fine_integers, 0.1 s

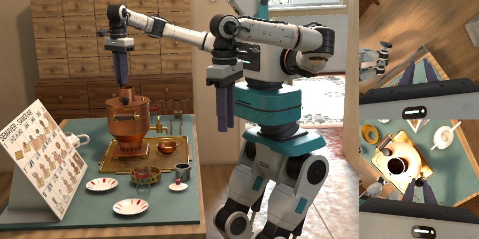R 509 -286 288, 0 0 -100, 23 -97 0, 25. L 530 433 286, 0 0 -100, 87 50 0, 31. Base. Camera 1265 1472 675, -48 -83 -28, -86 51 -4
50860,-28635,28826,-31175,-3576,-11,2514,53006,43311,28574,15734,27169,69,3126,0,0,0

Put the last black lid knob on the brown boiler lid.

50277,-26511,28826,-31159,-3714,-12,1635,52997,43322,28574,15732,27167,67,3126,0,-4,0
